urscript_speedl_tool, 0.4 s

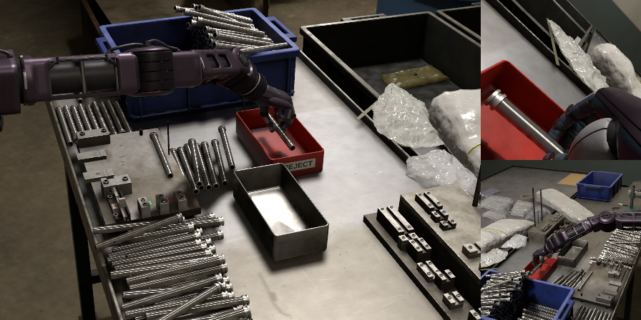R 97 843 1525, 10 99 3, 94 -10 32, 9, tips 12 29 105, 20 50 105, 5 50 105, -8 35 47, -18 35 43. Camera 906, 1 52 85, 100 -2 0

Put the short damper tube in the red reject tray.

speedl(in_tool([0.001, -0.009, 0.085, 0.00, 0.00, 0.00]), a=5)
rq_move(255)
set_thumb([0.000, 0.000, 0.000])
set_index([0.000, 0.000, 0.000])
set_middle([0.000, 0.000, 0.000])
set_ring([0.000, 0.000, 0.000])
set_little([0.000, 0.000, 0.000])
